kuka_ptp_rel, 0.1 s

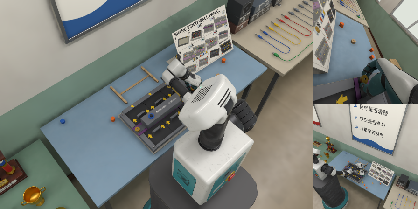R joints 30 14 55 -20 -106 118, 434 -453 55, -1 1 -100, -64 -77 0, 19, tips 14 29 124, 24 63 125, 6 64 125, -10 43 56, -22 42 51. Torso joints 437. Base. Camera -202 369 1367, 43 -37 -82, -66 -75 -1

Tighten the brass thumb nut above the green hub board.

PTP_REL {A1 -4.54, A2 0.56, A3 6.45, A4 -0.35, A5 4.83, A6 -9.56}
GRIP(25.1)
SET_thumb({thumb_x -0.4, thumb_y -1.7, thumb_z 0.1})
SET_index({index_x 0.2, index_y 2.0, index_z 0.0})
SET_middle({middle_x -0.1, middle_y 2.1, middle_z 0.1})
